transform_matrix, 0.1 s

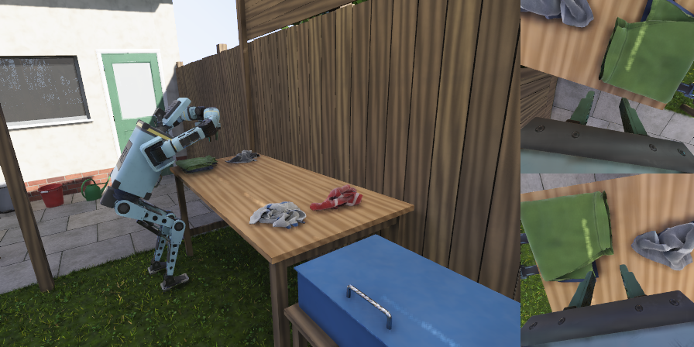R 519 -9 417, -1 12 -99, 99 12 1, 45. L 505 176 417, 0 -6 -100, -99 -13 1, 46. Base. Camera -200 -2168 776, 44 86 -28, 88 -47 -6
right matrix: -0.119 0.993 -0.008 0.519 0.985 0.119 0.122 -0.009 0.122 0.007 -0.992 0.417; gripper: 0.045
left matrix: 0.126 -0.992 -0.001 0.505 -0.990 -0.126 -0.058 0.176 0.057 0.009 -0.998 0.417; gripper: 0.046
base: 0.000 0.000 0.000

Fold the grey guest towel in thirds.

right matrix: -0.119 0.993 -0.008 0.519 0.985 0.119 0.124 -0.010 0.124 0.006 -0.992 0.417
left matrix: 0.126 -0.992 0.000 0.505 -0.991 -0.126 -0.055 0.175 0.055 0.007 -0.998 0.417
base: 0.015 -0.026 0.048
